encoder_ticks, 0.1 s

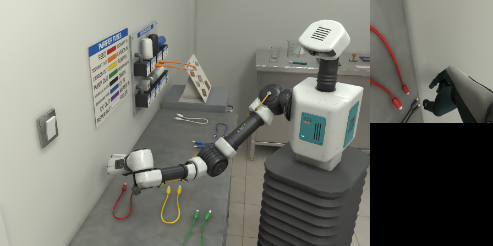R joints 44 22 61 -42 -93 13, 481 -571 914, -61 -48 -63, 63 -78 -2, 17, tips 15 24 124, 15 69 126, 7 44 74, -10 40 66, -22 39 60. Torso joints 296. Base. Camera 1272 417 1668, -70 -59 -40, -65 76 0
2544,2300,2746,1574,985,2198,17,15,24,124,15,69,126,7,44,74,-10,40,66,-22,39,60,296,0,0,2048

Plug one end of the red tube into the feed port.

2527,2294,2705,1558,1011,2252,16,15,24,124,15,69,126,7,44,74,-10,40,66,-22,39,60,296,0,0,2048
